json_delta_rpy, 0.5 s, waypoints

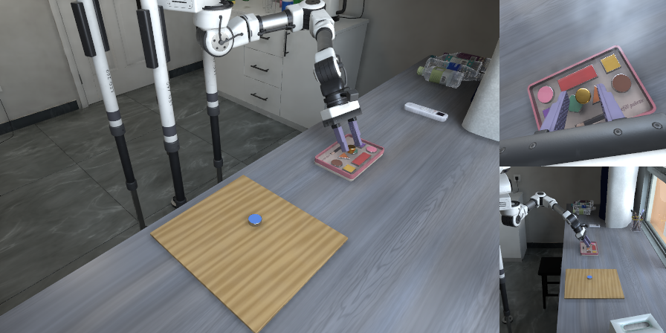R 759 -144 828, 51 -31 -81, -53 -85 -1, 45. Base. Camera 838 -1024 1362, -34 73 -59, 91 42 0

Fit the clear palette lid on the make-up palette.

{"arm": {"position": {"x": -23.1, "y": 14.2, "z": 68.2}, "rotation": {"roll": 0.4, "pitch": 0.1, "yaw": 0.1}}, "base": {"forward": -0.2, "left": 0.2, "turn_left": 0.0}}
